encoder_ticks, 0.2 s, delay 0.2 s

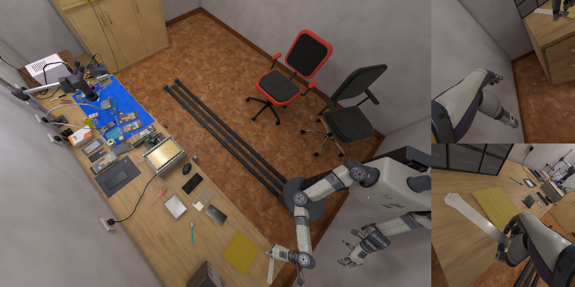R joints 45 22 -30 69 -1 -98 86, 667 -357 65, 6 1 -100, 27 -96 1, 13, tips 17 27 107, 17 66 108, 7 44 68, -10 41 60, -21 40 54. L joints 25 -5 -43 120 -13 -114 36, 451 -17 159, 0 0 -100, -100 0 0, 96, tips 15 12 123, 21 -106 124, 4 -106 125, -13 -107 122, -28 -104 102. Torso joints 671. Base. Camera 707 -851 1275, -39 -14 -91, -49 87 7
2562,2300,1708,2828,2032,931,3027,13,17,27,107,17,66,108,7,44,68,-10,41,60,-21,40,54,2331,1987,1557,3416,1895,747,2462,96,15,12,123,21,-106,124,4,-106,125,-13,-107,122,-28,-104,102,671,0,0,2048

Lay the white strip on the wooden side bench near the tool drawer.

2543,2263,1690,2747,2007,971,3049,0,17,30,105,18,61,106,7,44,68,-10,41,60,-21,40,54,2330,1987,1557,3416,1895,747,2462,96,15,12,123,21,-106,124,4,-106,125,-13,-107,122,-28,-104,102,672,0,0,2048
